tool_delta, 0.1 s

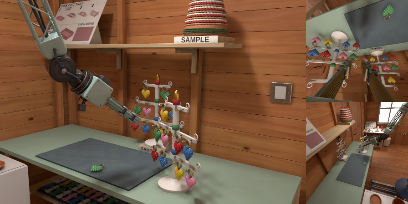R -83 247 1064, 63 60 50, -56 -11 82, 36. Base. Camera 510, 0 17 99, 100 -1 0

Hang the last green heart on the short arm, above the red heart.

R524519510492521499500
